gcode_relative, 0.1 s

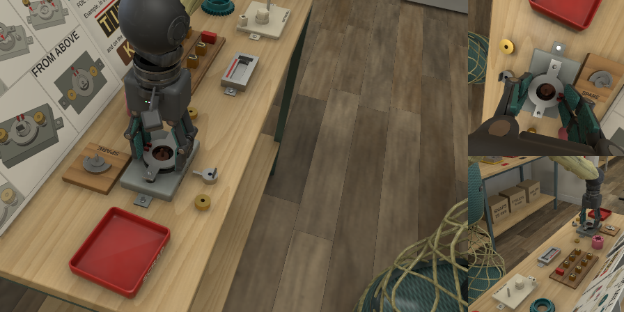R 800 -208 47, -1 -1 -100, 86 -51 0, 61. Camera 851 293 567, -22 -65 -73, -97 24 8

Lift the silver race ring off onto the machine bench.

G91 G1 X-0.2 Y0.3 Z4.1 A0.0 B0.0 C0.0 S55.1
